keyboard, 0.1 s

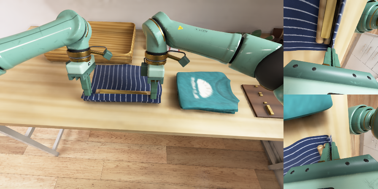R 42 403 288, -1 93 -36, -6 -36 -93, 7. L -195 404 301, -2 93 -36, -5 -37 -93, 2. Base. Head 3 54. Camera 1236, 0 81 58, 100 0 0

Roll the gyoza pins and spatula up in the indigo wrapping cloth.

R> w2 k2 x1 L> w3 k1 z3
